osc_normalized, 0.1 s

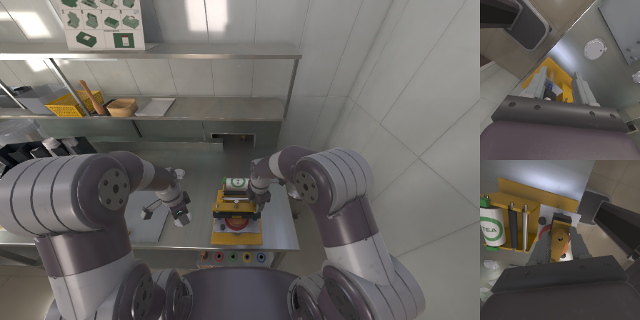R 381 -68 280, 0 1 -100, -91 -41 0, 38. L 319 224 296, 0 0 -100, 82 57 0, 50. Base. Camera 24 1 883, 72 0 -69, 0 -100 0

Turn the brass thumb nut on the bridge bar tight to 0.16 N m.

[0.001, -0.002, 0.001, -0.001, 0.003, 0.338, 0.19, 0.000, 0.000, 0.000, 0.000, 0.000, 0.000, -0.06, 0.000, 0.000, 0.000]
